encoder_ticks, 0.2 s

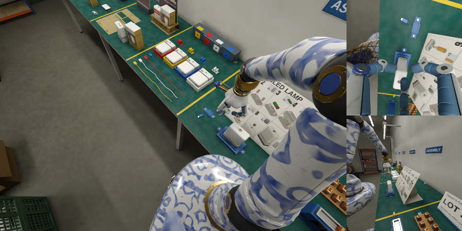R joints -12 17 6 121 -4 43 64, 417 110 189, 0 -1 -100, 73 -68 1, 31, tips 0 -26 133, 19 11 133, -19 11 133. Torso joints 582. Base. Camera -2 181 788, 42 21 -88, 44 -90 0
1911,2236,2118,3428,2007,2534,2771,31,0,-26,133,19,11,133,-19,11,133,582,0,0,2048

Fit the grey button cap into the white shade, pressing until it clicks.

1910,2237,2118,3427,2006,2534,2773,29,0,-27,133,18,10,132,-18,10,132,582,10,49,2048
